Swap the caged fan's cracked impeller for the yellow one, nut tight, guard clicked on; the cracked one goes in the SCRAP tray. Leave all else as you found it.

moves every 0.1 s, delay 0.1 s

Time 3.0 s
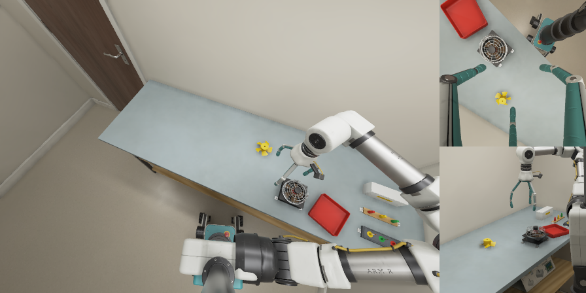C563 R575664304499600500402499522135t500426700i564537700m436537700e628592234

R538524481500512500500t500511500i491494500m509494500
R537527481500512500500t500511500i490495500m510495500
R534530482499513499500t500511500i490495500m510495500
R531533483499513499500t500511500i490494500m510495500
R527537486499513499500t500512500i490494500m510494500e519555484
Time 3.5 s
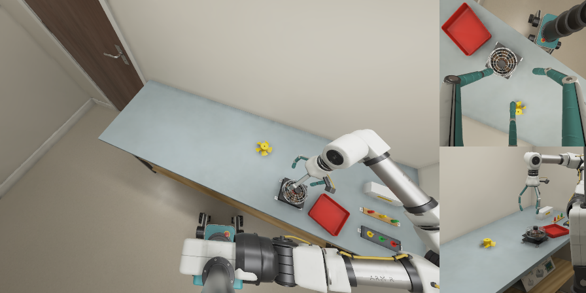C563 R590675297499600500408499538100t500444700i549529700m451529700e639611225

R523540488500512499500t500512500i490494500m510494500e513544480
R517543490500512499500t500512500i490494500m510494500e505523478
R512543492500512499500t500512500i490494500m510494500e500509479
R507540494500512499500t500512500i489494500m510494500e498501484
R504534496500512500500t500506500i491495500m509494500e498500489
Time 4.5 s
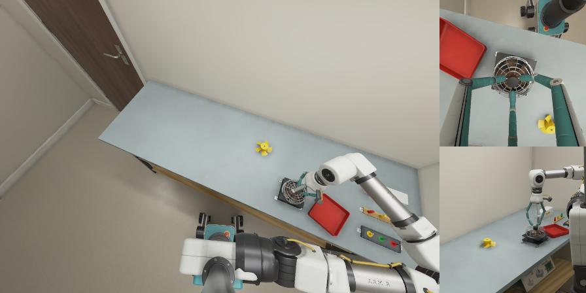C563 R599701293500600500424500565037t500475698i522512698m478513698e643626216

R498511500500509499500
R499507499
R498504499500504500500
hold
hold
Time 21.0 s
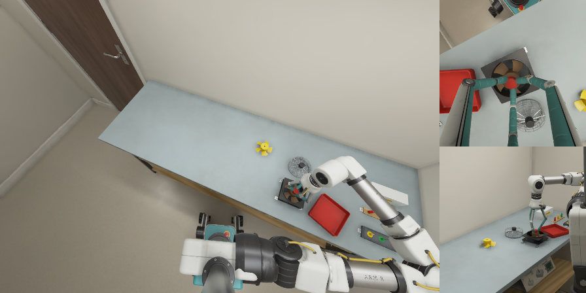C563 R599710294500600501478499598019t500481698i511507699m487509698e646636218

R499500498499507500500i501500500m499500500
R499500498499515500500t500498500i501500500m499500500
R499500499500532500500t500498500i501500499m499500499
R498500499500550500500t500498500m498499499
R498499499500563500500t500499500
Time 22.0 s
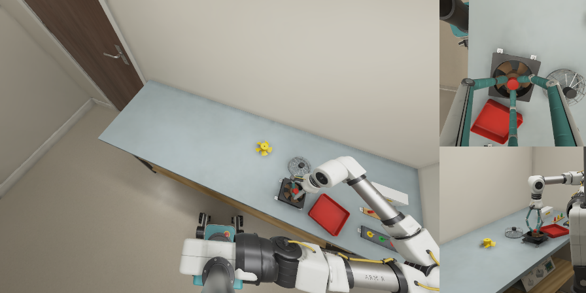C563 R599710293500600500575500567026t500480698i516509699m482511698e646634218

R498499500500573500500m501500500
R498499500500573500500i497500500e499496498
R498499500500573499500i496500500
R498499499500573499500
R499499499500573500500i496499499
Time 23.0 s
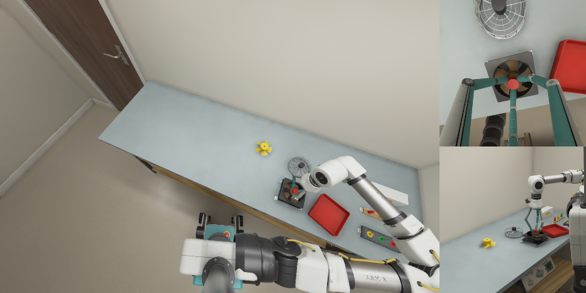C563 R599710293500600500530500405026t500480698i517508699m483511699e645631218

R497499499500573500500i493501498
R497499500500573500500i493501498
R498498500500573500500i494499498e497490498
R498498500500573500500
R498498500500573500500
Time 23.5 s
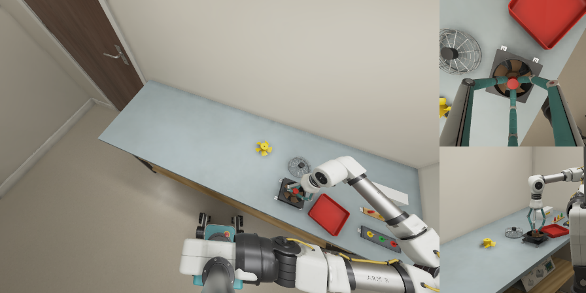C563 R599710293500600500437500423026t500480698i515510699m484511699e644627218

R497498500500570500500
R497498500500551500500i494499498
R498498500500530500500
hold
R499499500t500501499i496497499
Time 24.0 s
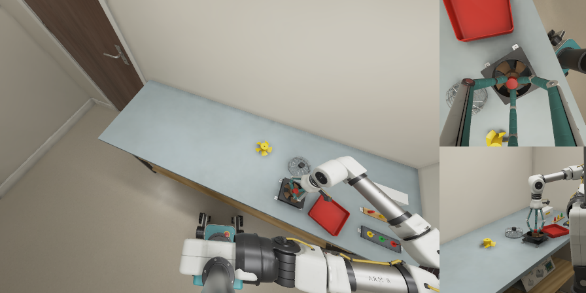C563 R599710293500600500400500493025t500479698i513511698m484511699e643623218

hold
Rt500501499
Rt500496502i501499501m500499501
R500499501500499500500i503499501m502498501
R501499501500497500500
R500500500500495500500t500499500i502499500m504497500
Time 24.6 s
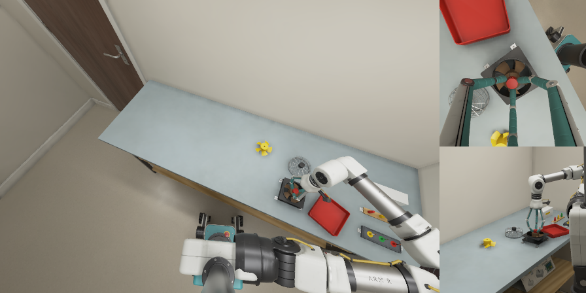C563 R599710293500600500400500497027t500476699i515510699m484510699e643622217

R500499500500493500500m504497500
R499499500500488500500t500504499i496496498m504497498
R499499500500481499500t500510497i487492496m512493495
R499499499500468499500t500516495i480488492m519489491
R499499499500455500500t500513496i479487492m521489491
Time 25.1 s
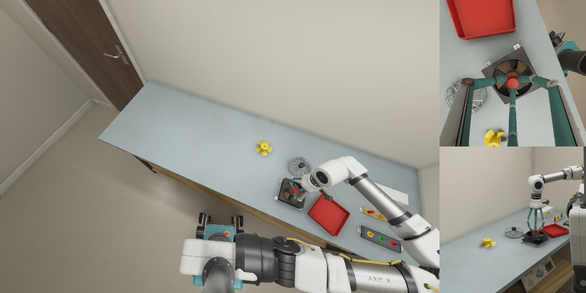C563 R599710293500600500401499484024t500480698i516510699m486508699e643623217

R499498500500443500500i480486492
R500498500500435500500i482485492m523492491
R499498500501430500500i483484492
R499498500501428500500m524493491
R500498500501427500500m524493491
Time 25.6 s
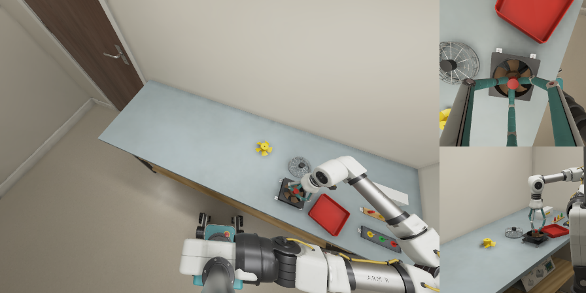C563 R599710293500600499438499422021t500483697i514511699m485505699e644627218

R500498500500427500500
R500498500500427500500i483484492m523494491
R500498501500427500500
R500498501501427500500m524495491
R499498501501427500500
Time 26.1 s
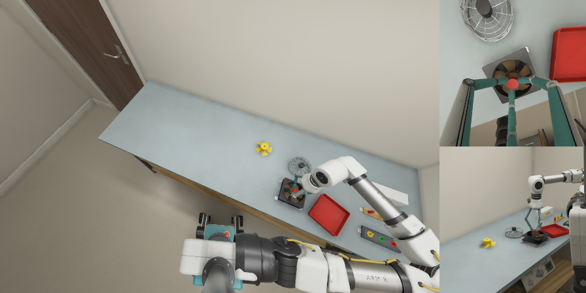C563 R599710293500600499532499405021t500482697i514511699m485506699e645631218

R499498501501427500500
R499498501501427500500
R499498501500427500500i484483492m525496491
R499498501500427500500
R499498501500427500500
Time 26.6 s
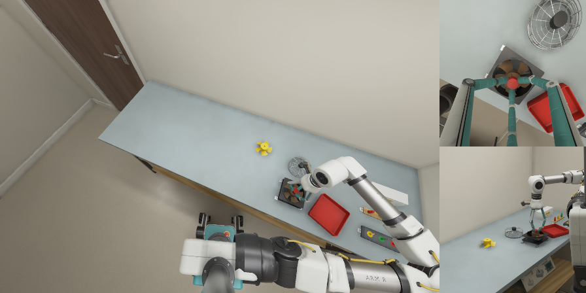C563 R599710293500600500597500475021t500482697i514510699m486506699e645632218

R499498501501427500500i482485492m524494491
R498498501501427500500i480489492m522491491
R498498501501427500500i478492492
R498498501500427500500
R498498501500427500500
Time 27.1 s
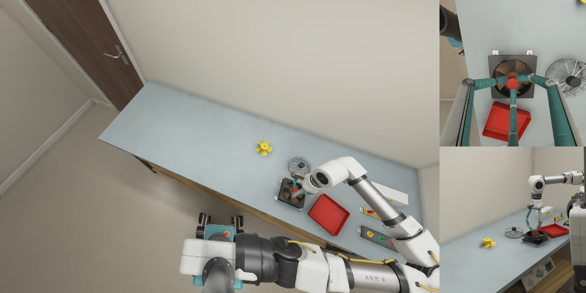C563 R600710293500600500574500568021t500482698i516506699m488509699e645634217

R498498501500427500500i478492492m521490491
R498498500500430500500
R498498500500449500500i478493492
R498498500500470500500
hold
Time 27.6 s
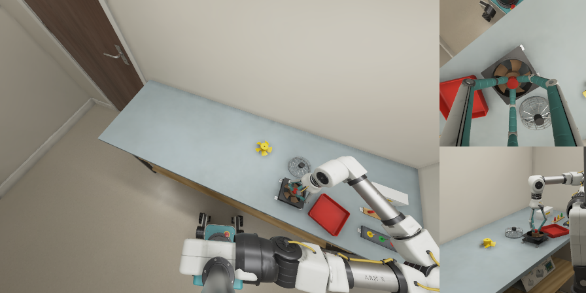C563 R599710293499600500489500599021t500482698i516507699m487508699e646635218

Ri478493493
hold
hold
R499499500500501499500t500508498i483495495m516492494
R499499500500503499500t500503499i494498498m506497498
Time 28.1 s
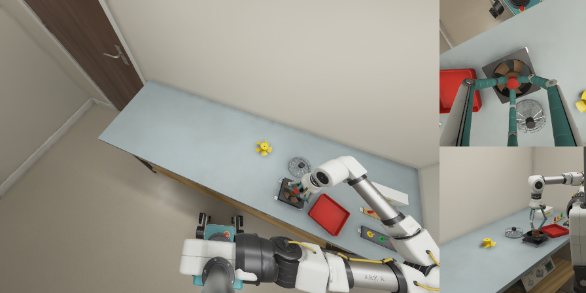C563 R599710293499600500478500598021t500482698i515508699m486508699e646636218

R499499500500507499500t500499500i501500500m499500500
R499499500500515500500t500499500i501501500m499501500
R498499499500532500500t500499500i501501500m498501500e499497497
R498499499500550500500t500498500i500502500m498501500
R498498499500564500500i500501500
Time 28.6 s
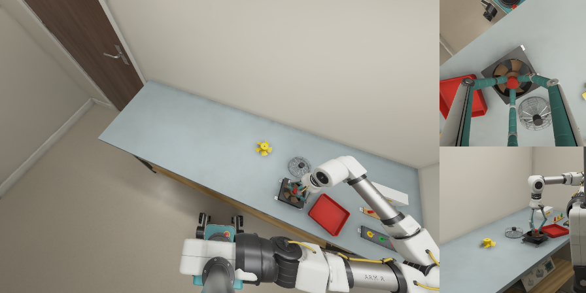C563 R599710293500600500499500600026t500479698i518509699m484509699e646636218

R498498499500570500500t500499500
R499498499500572500500t500502500
R499499500500573500500t500501501i502502500m497502500
R499499500500573500500t500499501e499496497
R498499500500574500500t500497501i502502500m497502500
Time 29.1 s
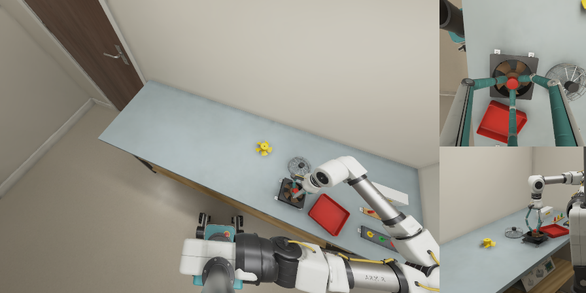C563 R599710293500600500581500559029t500479699i519510699m482510699e645634217

R498499499500574500500
R498498499500574499500
R498498500500573499500
R499499500500573500500
R499499500500573500500
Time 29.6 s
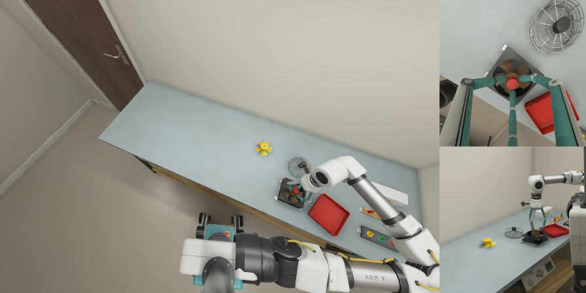C563 R599710293500600500596500473034t500477699i520512699m479512699e645634218

R499499499500574500500
R498499499500574500500
R498498500500574500500
R498498500500573500500
R498498500500573500500
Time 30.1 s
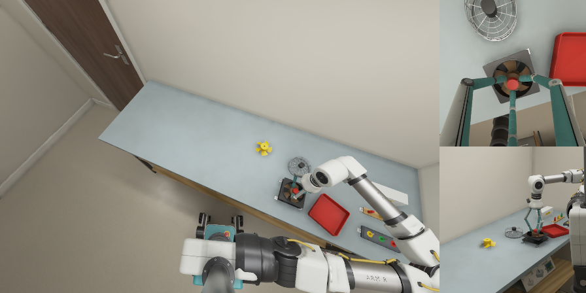C563 R599710293500600500519500402034t500477699i520512699m479512699e645631217

R498499499500573500500
R498499499500574500500
R499499500500574500500e497490498
R499499500500574500500
R499499500500573500500
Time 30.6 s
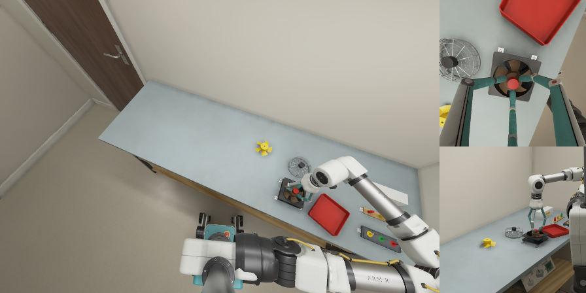C563 R599710293500600500427500431034t500477699i520512699m479512699e644626217

R498499500500570500500
R498498499500551500500
R498498499500530500500
hold
hold
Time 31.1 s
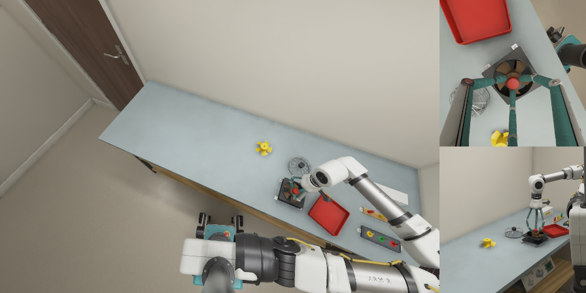C563 R599710293500600500400500498034t500477699i520512699m479512699e643622217

hold
hold
R499499500500499500500t500502500i499499500m502499500
R499499500500497500500t500504500i497498500m504498500
R499499500500495500500t500504500m504498500
R498499499500492500500t500504500i497498500m504498500
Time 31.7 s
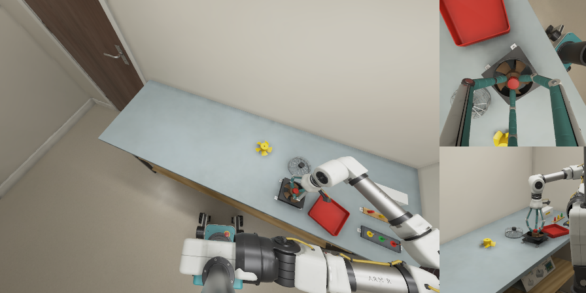C563 R599710293500600500400500499030t500479699i519511699m481511699e643622217

R498498499500487500500t500504500i496498500m504498500
R498498499500481500500t500504500i501501500m504498500
R499499500500468500500t500502500i498498500m504498499
R498499500500456499500t500508497i490493496m512494495
R498499500500443499500t500511496i485491495m516492494
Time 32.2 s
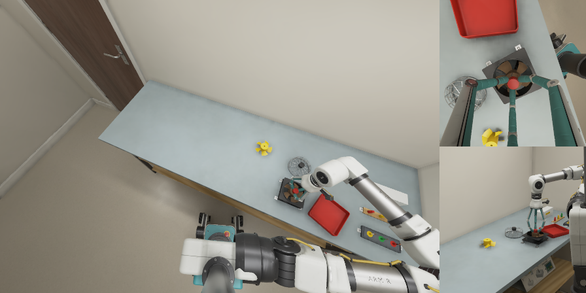C563 R599710293500600500402500479025t500483700i518510699m484509700e643623217

R498498499500435500500t500509497i488494496m514494495
R498498499500430500500t500510497i487493496m515493495
R498498499500428500500
R498498499500427500500
R498498499500427500500t500511496i487493495m517493493
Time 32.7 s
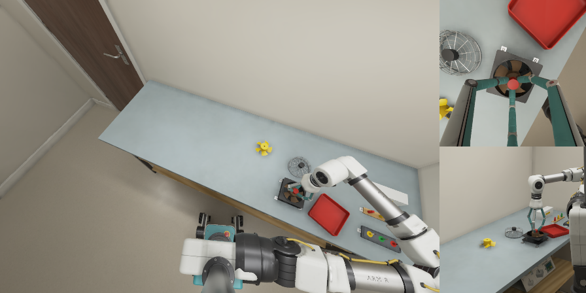C563 R599710293500600500452500412021t500484699i515509699m484508699e644628217

R499498499500427500500t500512496i485491495m520492493
R499498499500427500500t500514495i483490493m522491491
R499498499500426500500t500515495i482490493m523490491
R499498499500426500500
R499498499501426500500
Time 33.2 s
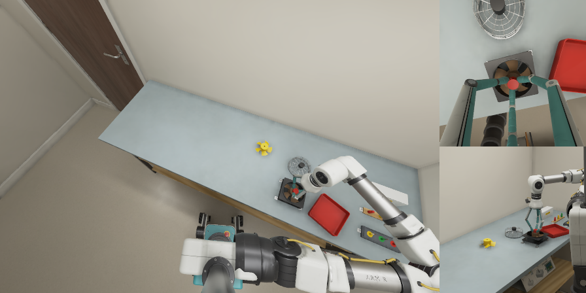C563 R599710293500600500548500412021t500484699i515508699m485508699e645631218

R499498499501427500500
R500498499501427500500
R500498500500427499500
R500498500500427499500
R500498500500427499500
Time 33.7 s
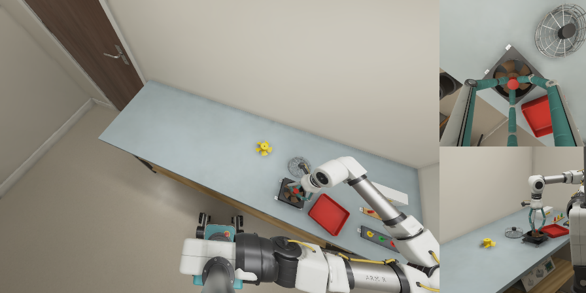C563 R599710293500600500600500493021t500484699i515508699m485508699e645633217

R500498500500426500500
R500498500500426500500
R500498501500426500500e501504497
R500498501500427500500
R500498501501427500500
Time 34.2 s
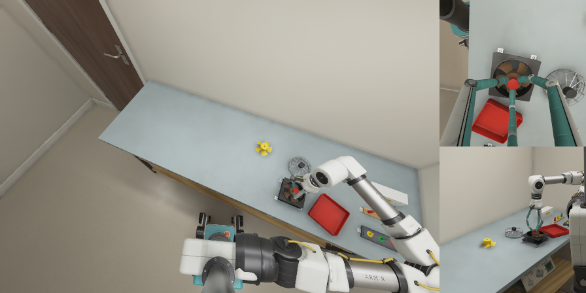C563 R599710293500600500559500580021t500484699i515508699m485508699e646635218

R500498501501431500500
R499498501501449500500
R499498501500470500500
hold
hold
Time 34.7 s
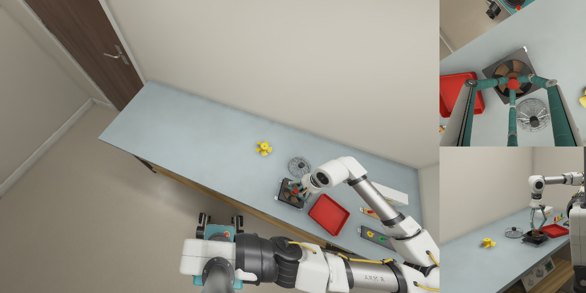C563 R599710293500600500482500598021t500484699i516508699m485508699e646636218

Ri481492493m521490492
hold
Rt500511496i485494495m516492494
R499498501501502500500t500504499i495498499m506497499
R499498501501503500500t500499500i501500500m500501500
R499498501501508500500t500499500i501501500m499501500
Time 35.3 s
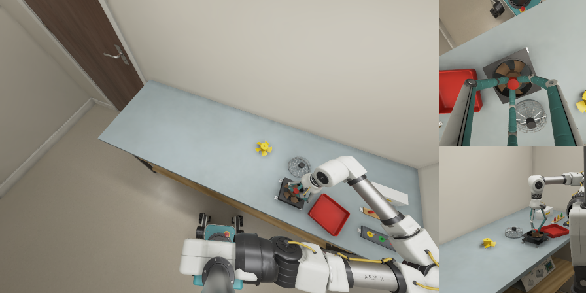C563 R599710293500600499478500598022t500483699i516508699m485508699e646636218

R499499501500515500500t500499500i501501500m498501500
R499499500500533500500t500499500i501502500m498501500
R498499500500551500500t500497500i503502500m497502500
R498498499500564499500
R498498499500570499500i501501500
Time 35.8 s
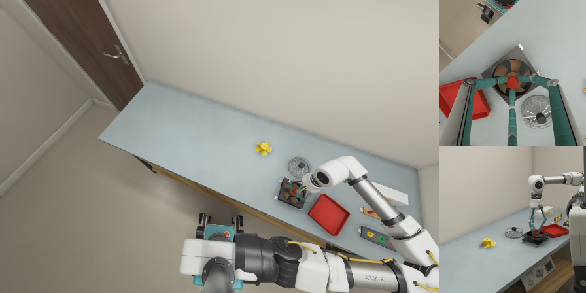C563 R599710293499600500508500600029t500480699i519510699m482510700e646635217

R499498499500573500500t500499500m499501500e499497496
R499499500500574500500t500499500i500501500m499501500
R498499500500574500500t500499500m499501500
R498499500500574500500t500499500
R498499500500574500500
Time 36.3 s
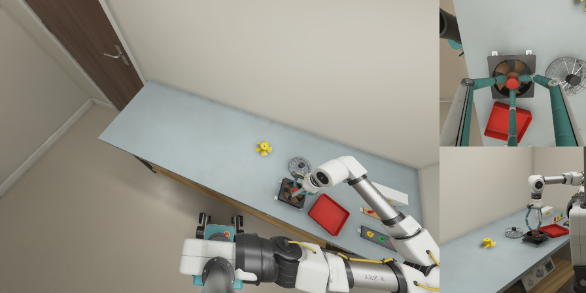C563 R599710293500600500587500549033t500477699i520511699m480511700e646636218

R498498499500574500500
R498498499500574500500
R499498499500574500500
R499499499500574499500
R499499500500573499500
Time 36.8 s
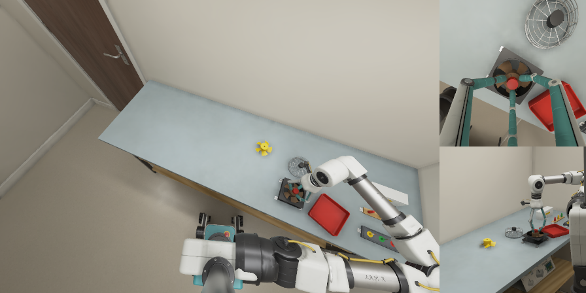C563 R599710293500600500588500452034t500476699i521512699m479511700e645634218

R498499500500573500500
R498499500500574500500
R498498499500574500500
R498498499500574500500
R498498500500574500500
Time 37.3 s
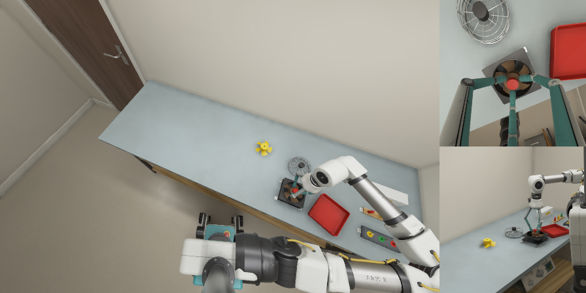C563 R599710293500600500517500401034t500476699i521512699m479511700e645631217

R498499500500574500500
R499499500500574500500
R499499500500574499500
R499499499500574500500
R498499499500570500500
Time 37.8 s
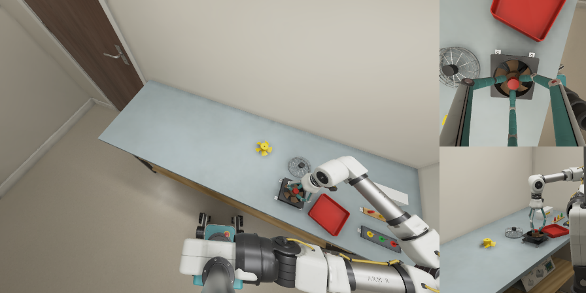C563 R599710293500600500419500441034t500476699i521512699m479512700e644626217

R498498500500551500500
R498498500500530500500
hold
hold
hold
